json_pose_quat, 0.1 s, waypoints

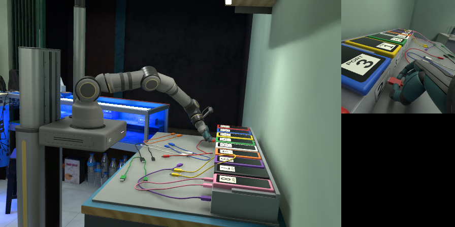R 582 222 879, 59 -2 -80, -4 -100 0, 5, tips 14 27 90, 15 51 92, 6 38 54. Base. Camera 618 -1233 1250, -16 97 -17, 98 17 6
{"arm": {"position": [0.582, 0.222, 0.879], "rotation": [0.005, 0.950, -0.020, 0.313], "gripper": 0.005, "thumb": [0.014, 0.027, 0.090], "index": [0.015, 0.051, 0.092], "middle": [0.006, 0.038, 0.054]}, "base": [0.000, 0.000, 0.000]}

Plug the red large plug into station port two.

{"arm": {"position": [0.585, 0.221, 0.880], "rotation": [0.009, 0.949, -0.031, 0.313], "gripper": 0.000, "thumb": [0.018, 0.048, 0.077], "index": [0.020, 0.031, 0.078]}}
